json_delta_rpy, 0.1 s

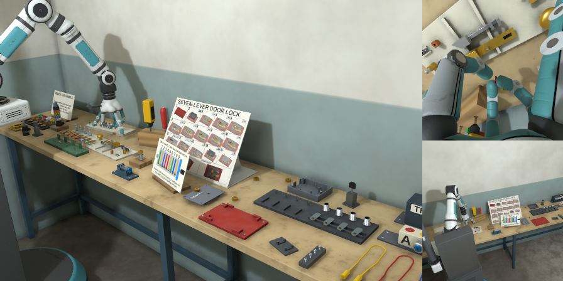R 511 -221 94, 1 0 -100, 100 -10 1, 11, tips 0 -13 131, 107 -34 134, 8 11 132, -8 10 132, -106 -34 135. Base. Camera -876 -1740 750, 77 53 -35, 55 -83 -5

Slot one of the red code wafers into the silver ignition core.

{"arm": {"position": {"x": -15.4, "y": -18.4, "z": -0.1}, "rotation": {"roll": -0.1, "pitch": 0.0, "yaw": -0.3}, "grip": 0.06}}
